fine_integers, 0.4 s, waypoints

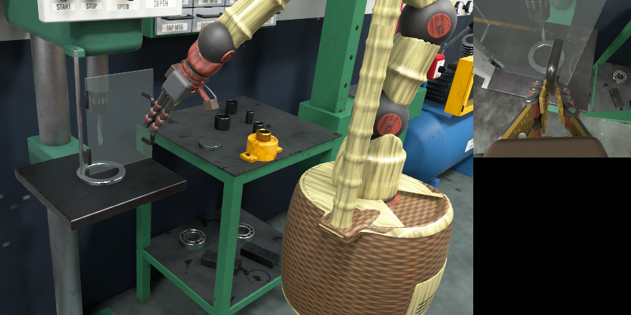R 437 339 239, 56 15 -81, 26 -97 0, 11. Camera -432 970 667, 62 -66 -43, -70 -71 9
43654,33856,23884,-28911,-3843,-9319,1127

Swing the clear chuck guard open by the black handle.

41521,34555,23884,-29397,-2269,-9539,60
